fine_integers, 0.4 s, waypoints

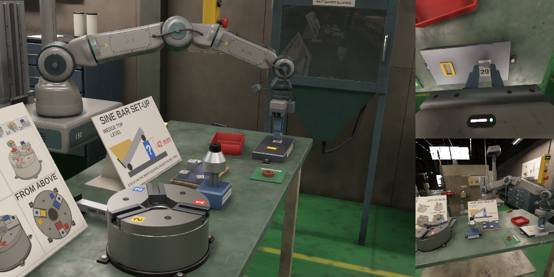R 713 275 51, 0 0 -100, 0 100 0, 23. Base. Camera 1014 -1319 519, -31 90 -29, 94 33 4
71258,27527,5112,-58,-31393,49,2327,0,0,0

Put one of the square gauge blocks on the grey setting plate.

71241,27554,4343,-54,-31400,44,0,2,0,6
